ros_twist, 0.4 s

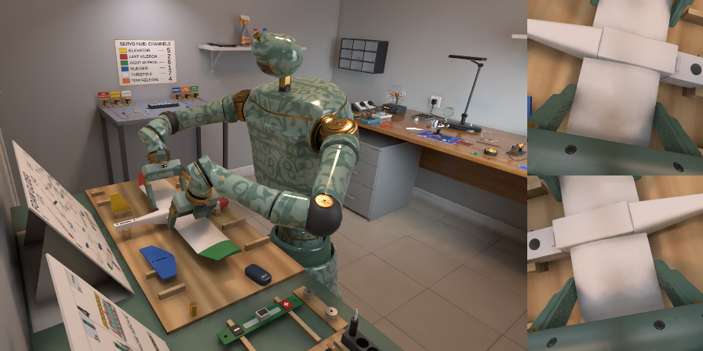R 511 -54 52, 0 49 -87, 100 0 0, 93. L 511 78 51, 1 -52 -86, -100 -1 0, 93. Base. Camera 860 898 569, -55 -74 -39, -81 58 4

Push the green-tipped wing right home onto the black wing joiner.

right_twist: {linear: {x: 0.002, y: 0.002, z: -0.002}, angular: {x: -0.01, y: 0.00, z: 0.02}}
right_gripper: {position: 0.110}
left_twist: {linear: {x: 0.000, y: 0.000, z: -0.001}, angular: {x: -0.01, y: 0.00, z: 0.00}}
left_gripper: {position: 0.110}
cmd_vel: {linear: {x: 0.000, y: 0.000}, angular: {z: 0.000}}
